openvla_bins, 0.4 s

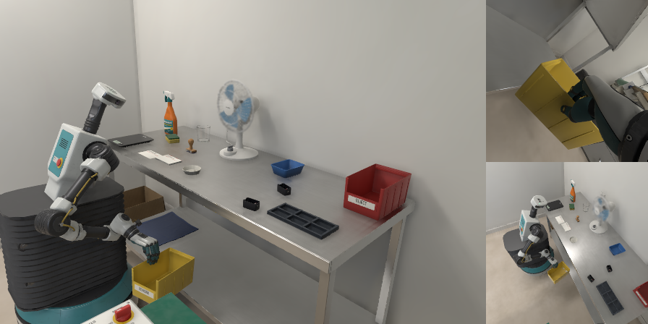R -397 437 1602, 24 97 1, 93 -23 -29, 0, tips 14 41 124, 20 54 125, 4 50 125, -12 49 122, -29 49 109. Camera 1414, 3 -94 -33

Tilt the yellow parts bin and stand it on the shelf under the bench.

165 137 192 132 87 114 1 128 128 128 128 128 128 128 132 131 128 128 128 128 128 128
